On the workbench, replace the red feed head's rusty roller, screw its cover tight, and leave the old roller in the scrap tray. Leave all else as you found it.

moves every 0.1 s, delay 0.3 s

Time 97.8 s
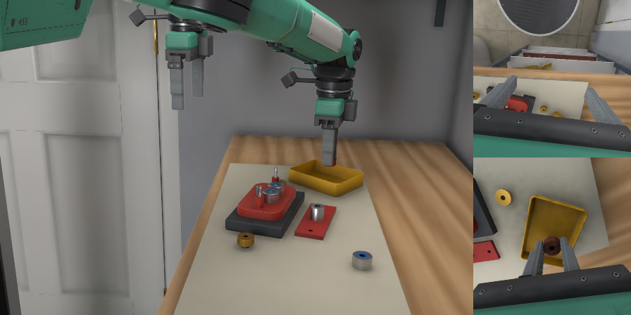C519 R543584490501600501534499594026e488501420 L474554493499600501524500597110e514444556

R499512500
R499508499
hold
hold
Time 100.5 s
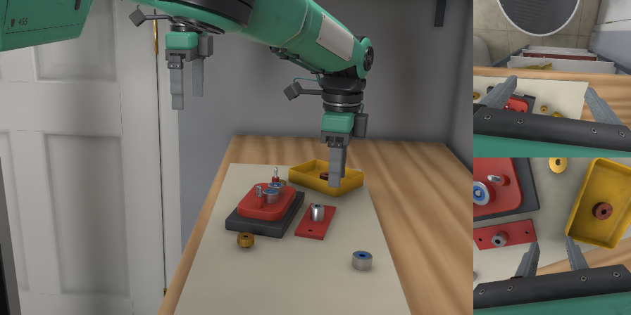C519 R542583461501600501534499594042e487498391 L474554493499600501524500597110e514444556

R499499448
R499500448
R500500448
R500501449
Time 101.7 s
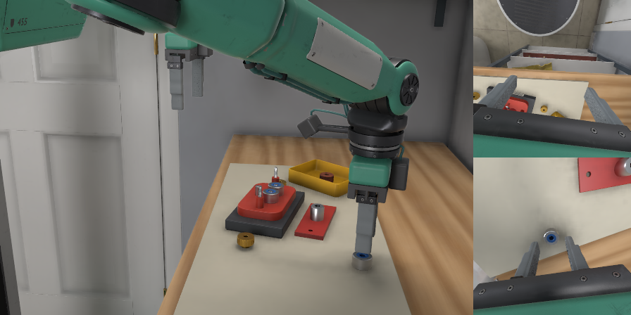C519 R542585410501600501534499594042e473496356 L474554493499600501524500597110e514444556

R498506501
R497513502
R497516502
R498513501
R499509501
R499505501
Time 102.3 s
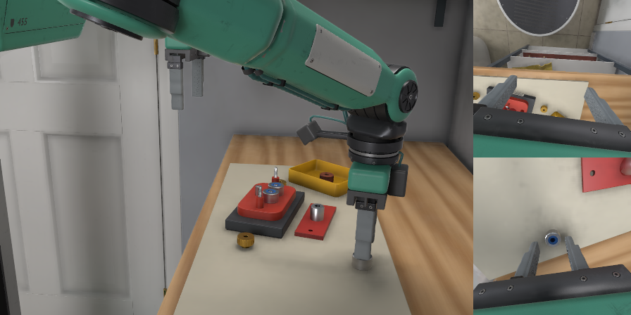C519 R541589410501600500534500594042e474498357 L474554493499600501524500597110e514444556

R499502500
hold
hold
R499499500500500500460
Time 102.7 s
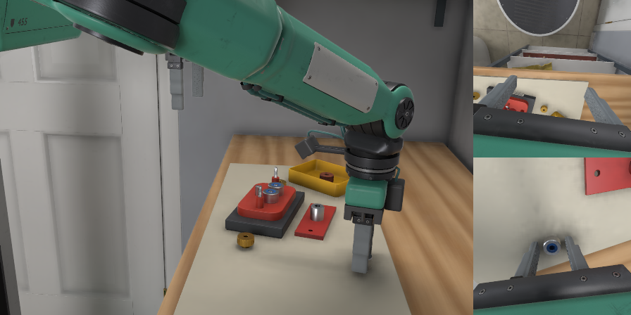C519 R541592411501600500534499594042e474500358 L474554493499600501524500597110e514444556

R499499500500500500460
R499499500500500499462
hold
R499499500500500500500
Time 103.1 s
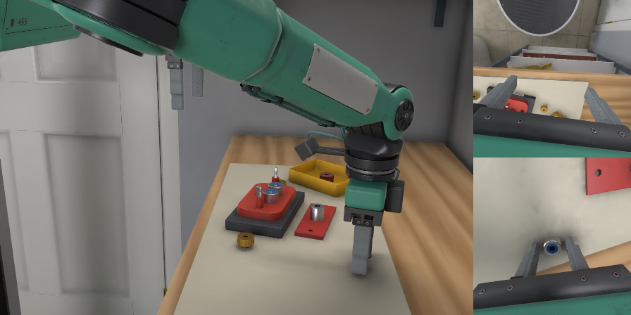C519 R541593411501600500534499594028e474500358 L474554493499600501524500597110e514444556

hold
hold
hold
R499494500
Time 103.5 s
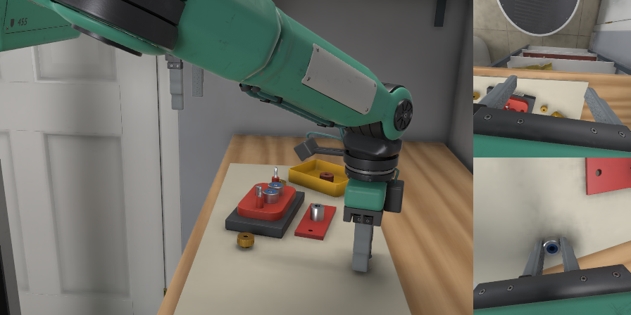C519 R541593411501600500534499594026e474500358 L474554493499600501524500597110e514444556

R498488501
R494481506
R488477514
R480474524
R472474532
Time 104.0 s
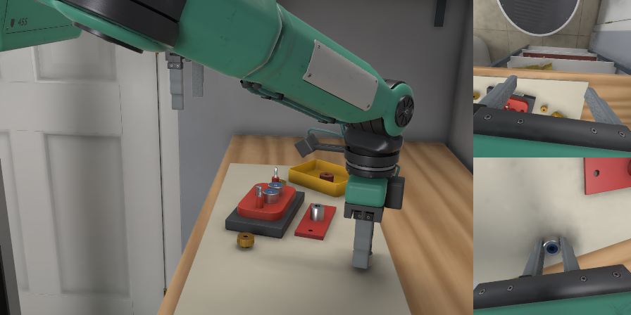C519 R541590411501600500534499594026e473498357 L474554493499600501524500597110e514444556

R468477537
R466479540e507489508
R465483542
R465485542
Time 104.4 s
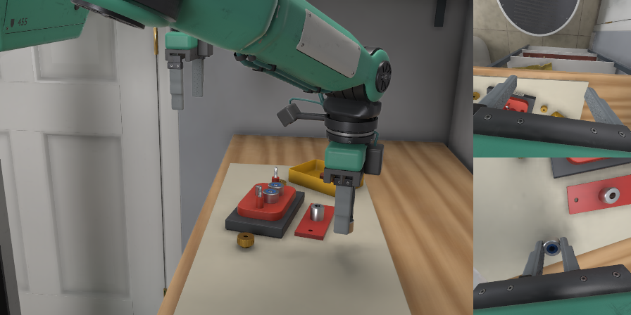C519 R532580422501600500534499594026e474493356 L474554493499600501524500597110e514444556

R464490543
R465493542
R469501536
R476508528
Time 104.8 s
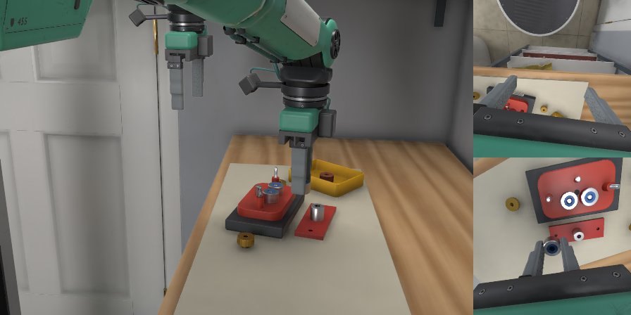C519 R518573440501600500534499594026e478490362 L474554493499600501524500597110e514444556

R484513517
R492512508
R497508502
hold
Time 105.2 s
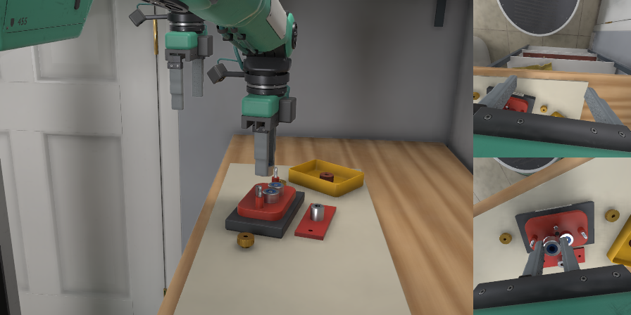C519 R508575454501600500534499594026e481493369 L474554493499600501524500597110e514444556

hold
hold
R499501500
R499503500
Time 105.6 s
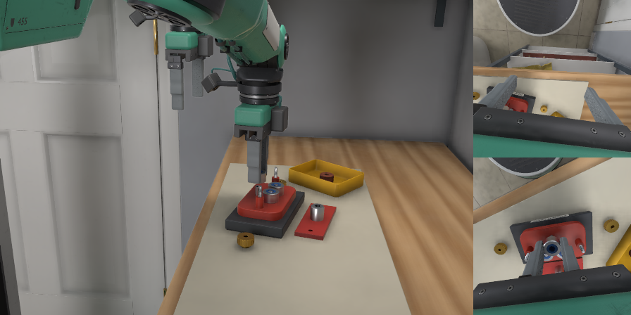C519 R507578455501600501534499594026e481495370 L474554493499600501524500597110e514444556

R499505500
R499506499
R499508499
R499510500
R499509500
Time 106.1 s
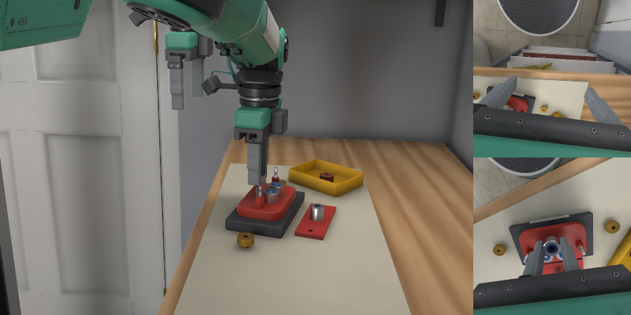C519 R507580455501600500534499594026e481496371 L474554493499600501524500597110e514444556

R499508500
hold
R499501499
hold
